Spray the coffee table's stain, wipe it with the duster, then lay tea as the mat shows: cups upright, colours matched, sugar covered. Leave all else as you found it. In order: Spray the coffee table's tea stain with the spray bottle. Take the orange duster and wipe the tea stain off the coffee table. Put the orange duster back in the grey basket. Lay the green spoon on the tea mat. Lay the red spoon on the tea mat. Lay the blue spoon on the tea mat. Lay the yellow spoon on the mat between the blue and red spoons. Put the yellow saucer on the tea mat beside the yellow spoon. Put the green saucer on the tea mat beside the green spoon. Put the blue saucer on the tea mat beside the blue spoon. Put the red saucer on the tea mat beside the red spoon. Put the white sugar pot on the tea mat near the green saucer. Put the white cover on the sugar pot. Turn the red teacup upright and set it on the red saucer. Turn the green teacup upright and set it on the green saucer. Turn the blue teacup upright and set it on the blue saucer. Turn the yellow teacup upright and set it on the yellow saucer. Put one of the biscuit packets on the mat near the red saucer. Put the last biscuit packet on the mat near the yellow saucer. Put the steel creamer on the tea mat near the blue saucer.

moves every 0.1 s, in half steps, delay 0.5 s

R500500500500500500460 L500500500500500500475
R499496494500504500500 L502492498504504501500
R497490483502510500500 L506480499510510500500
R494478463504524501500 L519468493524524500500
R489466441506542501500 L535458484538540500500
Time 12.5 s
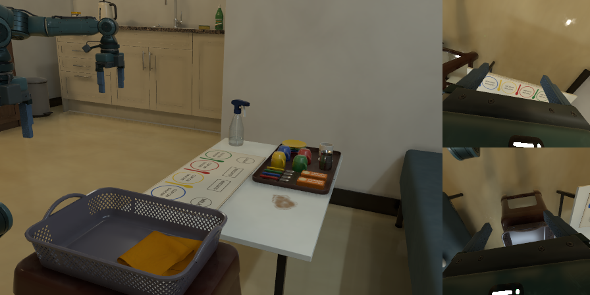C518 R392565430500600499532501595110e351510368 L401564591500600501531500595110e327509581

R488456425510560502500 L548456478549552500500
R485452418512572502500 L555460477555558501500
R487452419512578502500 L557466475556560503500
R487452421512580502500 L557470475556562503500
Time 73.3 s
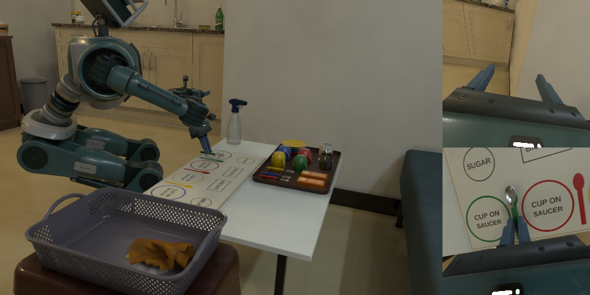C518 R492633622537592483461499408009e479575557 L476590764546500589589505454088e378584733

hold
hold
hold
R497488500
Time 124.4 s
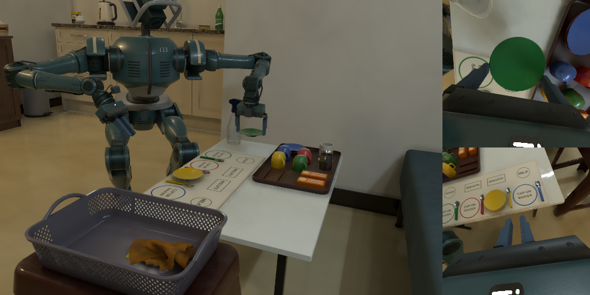C518 R424598563565571473462499408017e316554596 L533614641506599512592499462108e550545705

L463496494
L483498497
hold
hold
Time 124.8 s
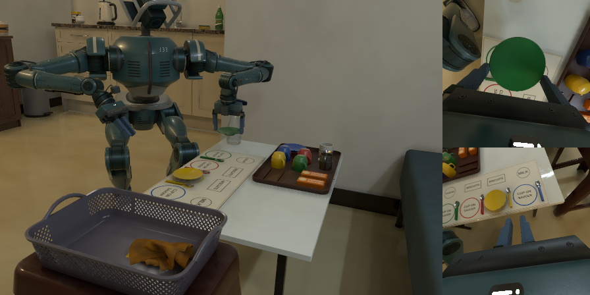C518 R424598563565571473462499408017e316554596 L509612636506599512592499461108e551554690

hold
hold
Le501492499
L499500499e504480496
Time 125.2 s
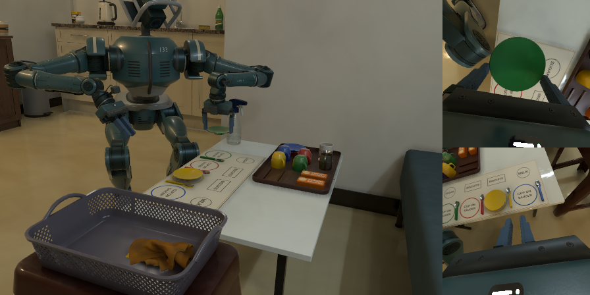C518 R424598563565571473462499408017e316554596 L500611635505599513592500461108e550558682

Le504472493
Le504468493
Le503466492
Le503472494
Le501470493
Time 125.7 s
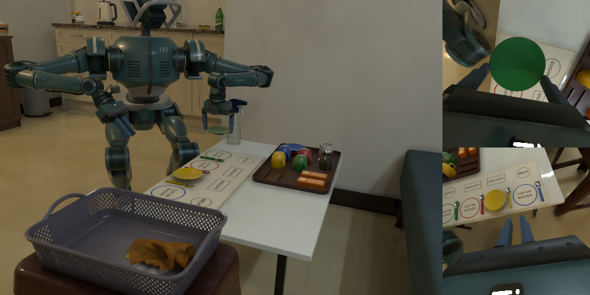C518 R424598563565571473462499408017e316554596 L500611635505599513592500461108e550557682

Le500468492
Le501466493
Le501470493
hold
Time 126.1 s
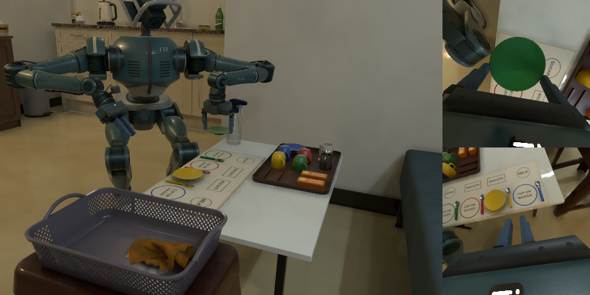C518 R424598563565571473462499408017e316554596 L500611635505599513592500461108e551551680

hold
hold
L500508500500498500500
L500520500
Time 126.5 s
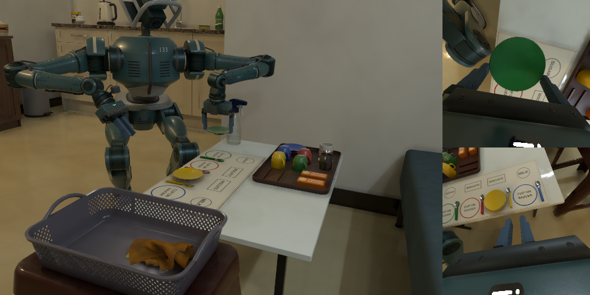C518 R424597563565571473462499408017e316554596 L500611635505599513592500461108e551544679

L500538500
L500554500
L500562500
L500562500e496518484
